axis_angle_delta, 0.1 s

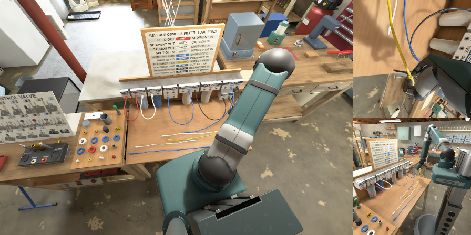R 357 -419 179, -14 -78 -61, 79 29 -55, 3, tips 19 32 108, 19 55 109, 7 45 62. Base. Head -18 58. Camera 5 152 980, 50 -16 -85, -31 -95 0

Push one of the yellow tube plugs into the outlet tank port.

position: 5.7 0.4 2.3; rotation: -0.08 0.46 0.88 18.0; gripper: 0.0; thumb: -0.1 1.6 -1.1; index: 0.5 -2.0 -1.6; middle: 0.0 0.0 0.1
base: 0.0 0.0 0.0
